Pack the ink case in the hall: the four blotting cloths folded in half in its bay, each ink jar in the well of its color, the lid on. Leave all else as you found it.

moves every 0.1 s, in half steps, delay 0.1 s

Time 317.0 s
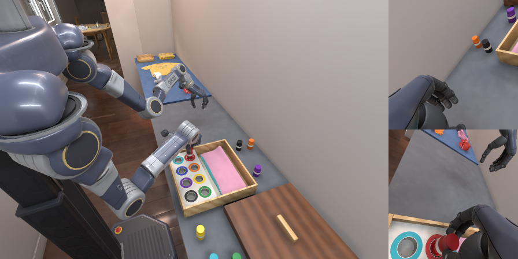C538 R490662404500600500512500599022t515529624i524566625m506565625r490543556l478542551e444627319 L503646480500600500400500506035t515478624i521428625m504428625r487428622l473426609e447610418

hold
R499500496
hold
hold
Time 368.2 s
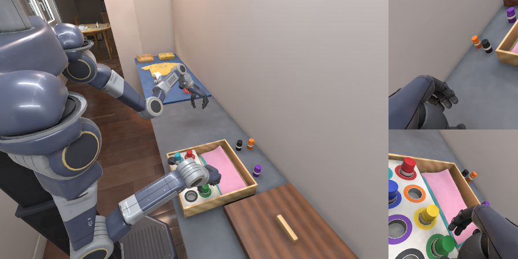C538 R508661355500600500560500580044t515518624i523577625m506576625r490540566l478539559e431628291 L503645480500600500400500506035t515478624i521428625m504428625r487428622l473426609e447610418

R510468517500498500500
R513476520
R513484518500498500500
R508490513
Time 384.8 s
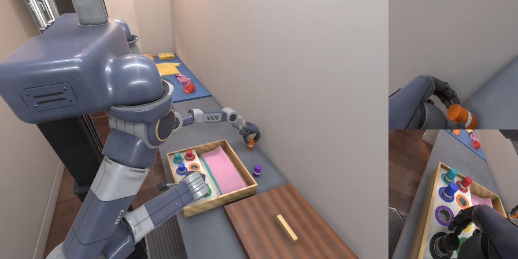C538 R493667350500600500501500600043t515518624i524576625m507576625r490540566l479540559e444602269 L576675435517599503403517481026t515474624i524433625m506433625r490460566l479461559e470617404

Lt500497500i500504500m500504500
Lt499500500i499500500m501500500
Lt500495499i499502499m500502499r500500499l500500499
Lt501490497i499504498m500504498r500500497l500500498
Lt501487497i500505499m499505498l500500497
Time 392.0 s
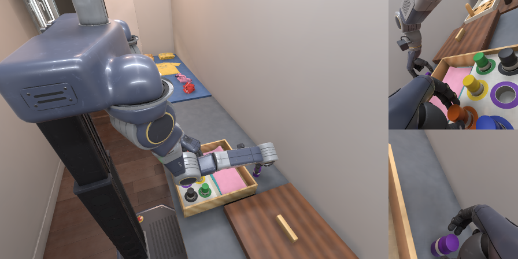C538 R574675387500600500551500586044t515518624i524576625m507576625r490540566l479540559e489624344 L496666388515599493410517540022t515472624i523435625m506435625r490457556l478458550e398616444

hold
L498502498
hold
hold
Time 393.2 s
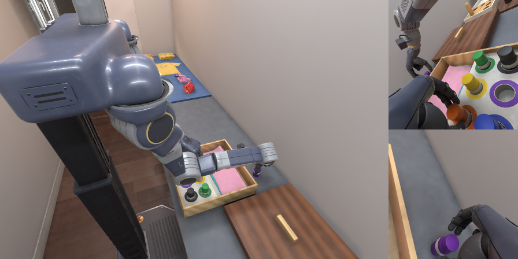C538 R574675387500600500551500586044t515518624i524576625m507576625r490540566l479540559e489624344 L495666389515599493410517540032t515477624i523430625m506430625r490457556l478458551e398616443

Lm500495500r500501505l500501504
Lr500501503l501502504
Lr500499505l500501504
Lr500501505l501501504
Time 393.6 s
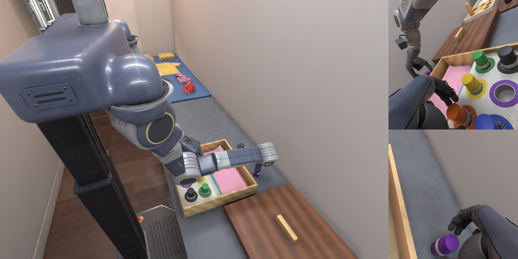C538 R574675387500600500551500586044t515518624i524576625m507576625r490540566l479540559e489624344 L495666388515599493410517540041t515481624i523425625m506425625r490459561l478461555e398616443

Lr500501505
Lr500500502
Lr500500501l500500501
hold
Rt500502500i500499500m500499500
R499498496t500507500i499497500m500497500r500500499l500500499
Rt500504500i500496500m500496500r500500501l500499500
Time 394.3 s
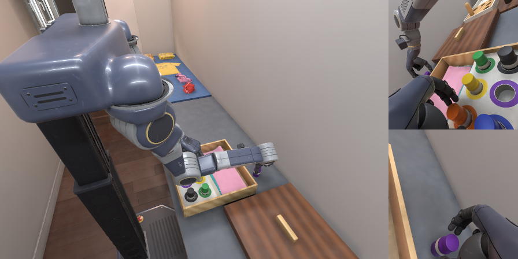C538 R574675387500600500551500586043t515518624i524576625m507576625r490540566l479540559e489624344 L495666388515599493410517539041t515482624i523425625m506425625r490460566l479461559e398616443

Rt500504500i500496500m500496500
R498500498t500503500i500496500m500496500r500500501
Ri500496500m500496500
Rt500503500i500496500m500496500
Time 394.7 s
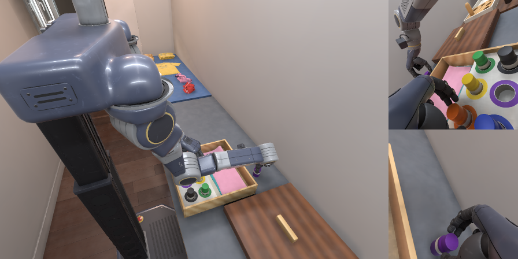C538 R574675387500600500551500586032t515524624i524571625m507571625r490540566l478539559e489624344 L495666388515599493410517539041t515482624i523425625m506425625r490460566l479461559e398616443

Rt500503500i500496500m500496500
Rt499503500i500496500m500496500
Rt499503500i500496500m500496500
Rt500499500i500501500m500496500
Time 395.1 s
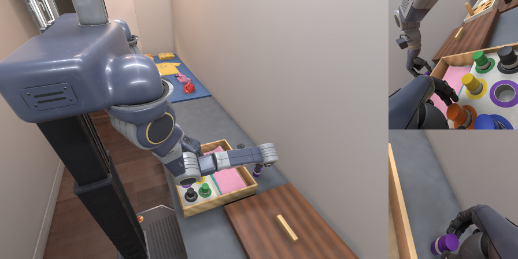C538 R574675387500600500551500586025t515526624i524567625m507566625r490540566l478539559e489624344 L495666388515599493410517539041t515482624i523425625m506425625r490460566l479461559e398616443

Rt500502500i500499500m500499500
Rt501507498i499497499m500498499r500500498l501501499
Rt501511498i499496499r500500497l501501497
Rt501508498
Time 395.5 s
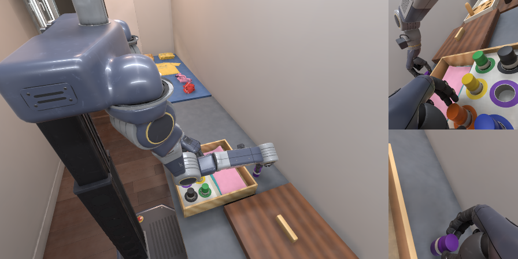C538 R574675387500600500551500586024t515526624i524566625m507565625r490540566l479539559e489624344 L495666388515599493410517539041t515482624i523425625m506425625r490460566l479461559e398616443

Ri500496499m499497498r500500497l501500497
Rm499496498r500500497
Rt500508499i500495499m500495499l500500498
Rt500508498m500496499r500500497l500500498
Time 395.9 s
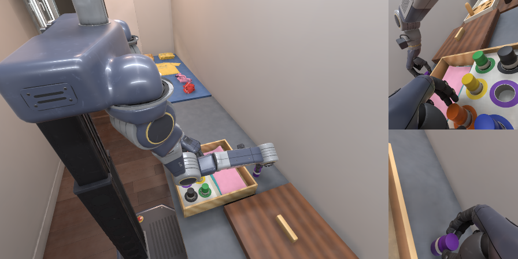C538 R574675387500600500551500586023t515528624i524566625m506565624r490540562l479539555e489624344 L495666388515599493410517539041t515482624i523425625m506425625r490460566l479461559e398616443

R498490500t500509498i499494499l500500498 L498494498
R498476500t500510498m500496499r500500497l500501498 L498484498
R498462498l500501498 L498474500
R500448498r499501498 L498466500
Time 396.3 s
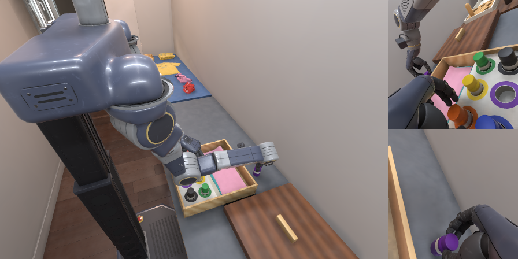C538 R574672387500600500551500586022t515528624i524566625m506564625r491540559l479540553e489624344 L495664388515599493410517539041t515482624i523425625m506425625r490460566l479461559e397616444

R492434497 L494462511502500500500
R477422495500498500500t501510497m500495498l500501499e493498507 L485462535502498502500
R454428490500494500500t501511497i499493498r500501499 L476470558503498504500
R431442486500492500500t502512497m500494498 L469482577503498506500e468454547
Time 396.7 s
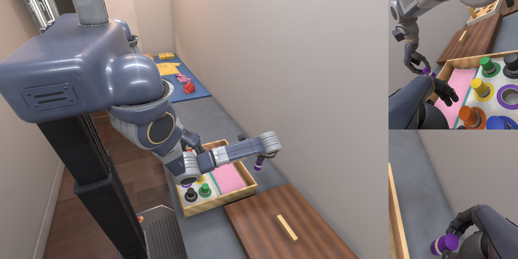C538 R570657386501600500550500587022t515528624i524566626m506564625r490541557l478541551e486624344 L494656394515599494409516539041t515482624i523425625m506425625r490460566l479461559e393612447

R412460480500488502500r500501499 L469492581503496508500e471448551
R404476479500484502500r500501499 L472498573503496508500e476450544
R400486478500482502500t501512497r500502499 L477502562503498506500
R398490478500480502500 L480504555503498506500
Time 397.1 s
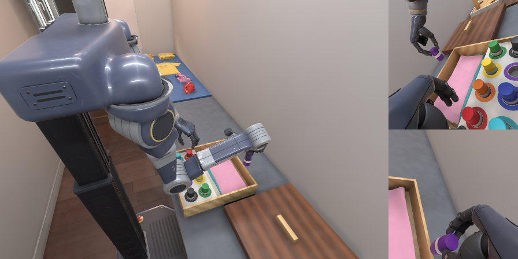C538 R552649383501600500541500591022t515528624i524566625m506564625r490542556l478542551e475628333 L487655411510599496408510537041t515482624i523425625m506425625r490460566l479461559e388601457

R398490478500480502500 L481504551503498506500
R400492476500482502500 L481506547503498506500
R400496476500482502500 L482508545503498504500
R398498476500482502500 L484508543503498504500e487472510
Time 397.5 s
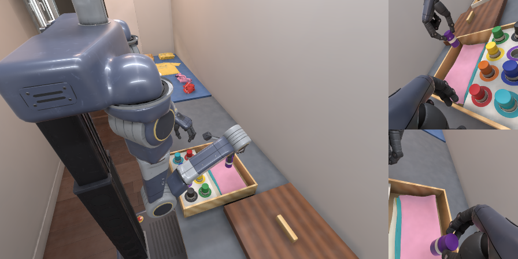C538 R532647379501600500530500596022t515528624i524566625m506564625r490543556l478542551e467629319 L484656421506600497407506536041t515482624i523425625m506425625r490460566l479461559e386594462

R397498474500484502500 L484508541503498504500e484480500
R399498472500486500500 L484510541503500504500e486482498
R401500470500488500500 L484514541501500504500e487486496
R401502470500490502500 L485520537501500504500e489492494
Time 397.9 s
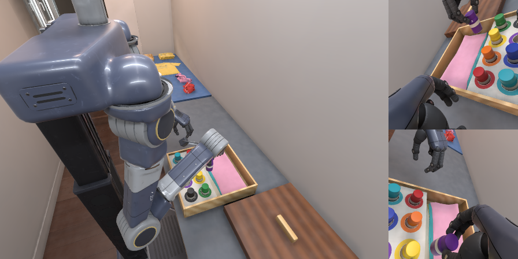C538 R510647374501600500518500598022t515528624i524566625m506564625r490543556l478542551e458625297 L480658431503600499407503535041t515482624i523425625m506425625r490460566l479461559e383588464

R409510471500492502500 L485524537e491496493
R424522475 L485524537503500504500e491498493
R445534482 L486520532e493500491
R472542490 L491514522e495502491
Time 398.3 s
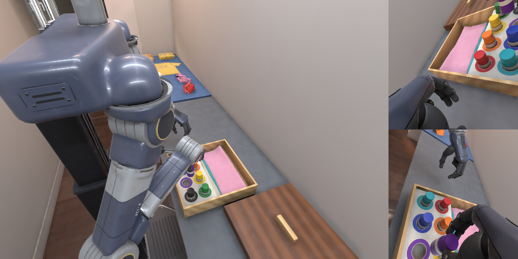C538 R491649368500600500512500599022t515528624i524566625m506564625r490543556l478542551e451612277 L477663439500600500406501535041t515482624i523425625m506425625r490460566l479461559e381587463

R491542495500498500500 L496510513e495506491
R500534498 L499506506e494510487
R500520500 L498502502e496508488
R500508500
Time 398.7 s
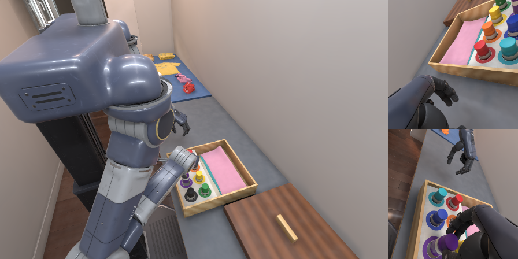C538 R487658367500600500511500599022t515528624i524566625m506564625r490543556l478542551e450608273 L476665443500600500406500535041t515482624i523425625m506425625r490460566l479461559e380588461

hold
hold
R500502498
R502504498
